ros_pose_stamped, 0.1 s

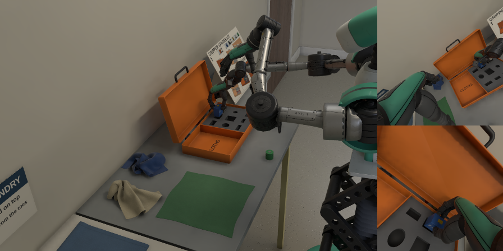R 688 -301 885, 0 0 -100, 100 1 0, 23, tips 15 28 124, 24 66 125, 6 66 126, -10 42 56, -22 42 51. L 495 -53 1184, 0 -1 -100, -100 0 0, 96, tips 15 12 123, 21 -106 124, 4 -106 125, -13 -107 122, -28 -104 102. Base. Camera 25 1323 1838, 39 -77 -51, -91 -42 -6
right_pose: {position: {x: 0.6876, y: -0.3008, z: 0.8853}, orientation: {x: 0.702, y: 0.712, z: 0.001, w: 0.002}}
right_gripper: {position: 0.0232}
right_thumb: {thumb_x: 0.0150, thumb_y: 0.0278, thumb_z: 0.1244}
right_index: {index_x: 0.0235, index_y: 0.0665, index_z: 0.1251}
right_middle: {middle_x: 0.0065, middle_y: 0.0656, middle_z: 0.1255}
right_ring: {ring_x: -0.0097, ring_y: 0.0425, ring_z: 0.0558}
right_little: {little_x: -0.0220, little_y: 0.0421, little_z: 0.0510}
left_pose: {position: {x: 0.4950, y: -0.0530, z: 1.1844}, orientation: {x: 0.708, y: -0.707, z: 0.004, w: 0.000}}
left_gripper: {position: 0.0960}
left_thumb: {thumb_x: 0.0151, thumb_y: 0.0120, thumb_z: 0.1231}
left_index: {index_x: 0.0211, index_y: -0.1057, index_z: 0.1242}
left_middle: {middle_x: 0.0040, middle_y: -0.1062, middle_z: 0.1253}
left_ring: {ring_x: -0.0125, ring_y: -0.1069, ring_z: 0.1216}
left_little: {little_x: -0.0281, little_y: -0.1044, little_z: 0.1022}
base: {forward: 0.0000, left: 0.0000, turn_left: 0.000}

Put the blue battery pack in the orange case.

right_pose: {position: {x: 0.6879, y: -0.3007, z: 0.8832}, orientation: {x: 0.699, y: 0.715, z: 0.005, w: 0.001}}
right_gripper: {position: 0.0088}
right_thumb: {thumb_x: 0.0160, thumb_y: 0.0422, thumb_z: 0.1206}
right_index: {index_x: 0.0228, index_y: 0.0604, index_z: 0.1236}
right_middle: {middle_x: 0.0057, middle_y: 0.0580, middle_z: 0.1228}
right_ring: {ring_x: -0.0099, ring_y: 0.0420, ring_z: 0.0564}
right_little: {little_x: -0.0215, little_y: 0.0417, little_z: 0.0512}
left_pose: {position: {x: 0.4948, y: -0.0530, z: 1.1845}, orientation: {x: 0.708, y: -0.707, z: 0.004, w: 0.000}}
